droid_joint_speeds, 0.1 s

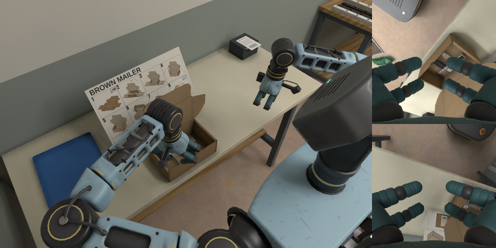R joints 74 76 -67 123 92 -95 -65, 398 -287 1002, 3 6 -100, -36 93 4, 29, tips 19 -22 109, 19 23 109, -19 23 109, -19 -23 109. L joints 92 46 -84 120 95 -86 -70, 400 95 1013, 4 -16 -99, 82 57 -6, 29, tips 19 23 110, 19 -23 109, -19 -22 109, -19 23 109. Torso joints 703. Base. Camera -6 355 1720, 53 -38 -75, -60 -80 -2

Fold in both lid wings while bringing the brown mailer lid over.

[0.01, -0.42, 0.00, -0.42, -0.03, 0.05, -0.77, 0.74, 0.000, 0.000, 0.000, 0.000, 0.000, 0.000, 0.000, 0.000, 0.000, 0.000, 0.000, 0.000, 0.03, -0.07, -0.10, -0.60, 0.09, 0.10, -1.09, 0.73, 0.000, 0.000, 0.000, 0.000, 0.000, 0.000, 0.000, 0.000, 0.000, 0.000, 0.000, 0.000, 0.001, 0.000, 0.000, 0.00]
